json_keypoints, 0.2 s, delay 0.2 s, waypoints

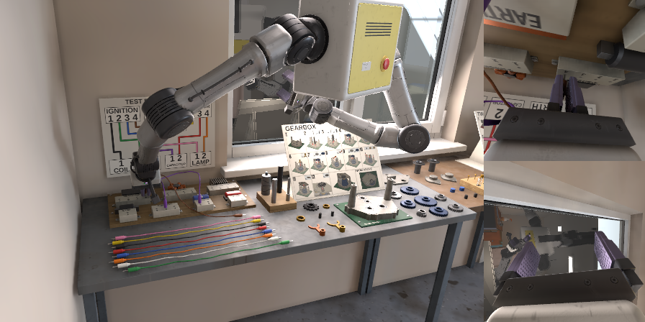R 283 -64 1185, 85 20 48, -52 38 76, 94. L 493 426 828, 50 -24 -83, 44 90 0, 9. Base. Camera -616 1081 1411, 65 -67 -35, -71 -70 3
{"right": {"points": [180.1, -87.1, 1127.3, 312.2, -85.4, 1141.4, 253.2, -41.6, 1228.5]}, "left": {"points": [433.5, 455.6, 928.1, 499.3, 439.5, 827.9, 486.5, 413.3, 828.0]}, "base": [0.0, 0.0, 0.000]}

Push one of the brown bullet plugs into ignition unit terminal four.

{"right": {"points": [180.1, -88.5, 1128.3, 312.2, -85.3, 1141.7, 253.1, -41.4, 1228.7]}, "left": {"points": [433.4, 455.8, 926.1, 497.1, 435.9, 825.9, 488.3, 417.9, 825.9]}, "base": [-0.1, 0.1, 0.001]}
